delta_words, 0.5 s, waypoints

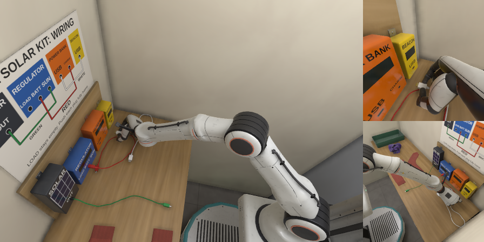R -193 850 595, -57 82 -1, 4 3 100, 4, tips 24 47 155, 26 81 157, 9 64 89, -15 60 80, -31 60 72. Camera 892, 12 75 65, 99 -16 0

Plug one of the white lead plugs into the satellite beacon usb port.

R right 5 up 36 away 37 tipaway 2 cw 6 tipright 1 close 4t501505498i501493497m500499500r500500500l501500500
